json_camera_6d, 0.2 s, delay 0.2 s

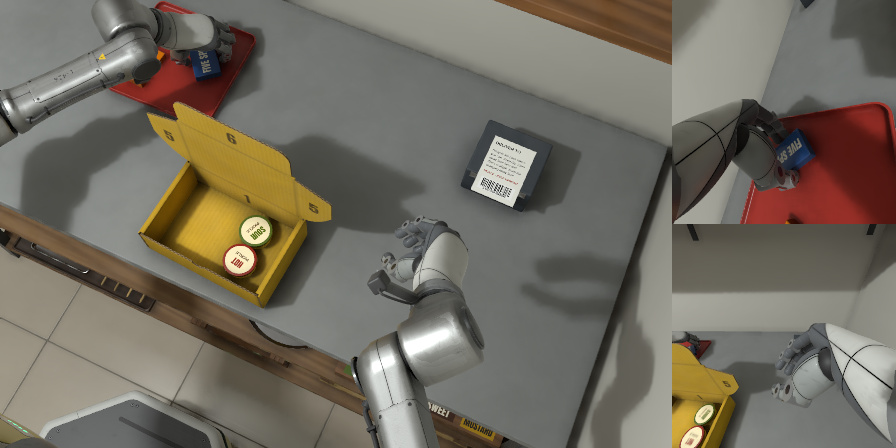R 85 33 1037, -44 -3 90, 63 -72 29, 22, tips 15 32 134, 25 70 136, 6 70 135, -11 70 131. L -252 -317 1448, -4 13 99, -96 26 -7, 53, tips 13 -16 134, 25 -86 136, 6 -85 136, -11 -86 131. Base. Camera 1253, -1 -37 -93
{"right": {"position": [0.085, 0.033, 1.037], "rotation": [-0.637, -0.693, -0.338, 0.632, -0.720, 0.285], "gripper": 0.022, "thumb": [0.015, 0.032, 0.134], "index": [0.025, 0.070, 0.136], "middle": [0.006, 0.070, 0.135], "ring": [-0.011, 0.070, 0.131]}, "left": {"position": [-0.252, -0.317, 1.448], "rotation": [0.266, 0.957, -0.120, -0.963, 0.258, -0.073], "gripper": 0.053, "thumb": [0.013, -0.016, 0.134], "index": [0.025, -0.086, 0.136], "middle": [0.006, -0.085, 0.136], "ring": [-0.011, -0.086, 0.131]}, "base": [0.000, 0.000, 0.000]}

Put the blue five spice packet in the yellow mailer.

{"right": {"position": [0.085, 0.033, 1.037], "rotation": [-0.637, -0.692, -0.338, 0.632, -0.721, 0.284], "gripper": 0.022, "thumb": [0.016, 0.032, 0.133], "index": [0.025, 0.070, 0.135], "middle": [0.006, 0.070, 0.135], "ring": [-0.011, 0.070, 0.131]}, "left": {"position": [-0.252, -0.317, 1.448], "rotation": [0.266, 0.957, -0.120, -0.963, 0.258, -0.073], "gripper": 0.045, "thumb": [0.013, -0.017, 0.134], "index": [0.025, -0.077, 0.136], "middle": [0.006, -0.081, 0.136], "ring": [-0.011, -0.078, 0.131]}, "base": [0.000, 0.000, 0.000]}
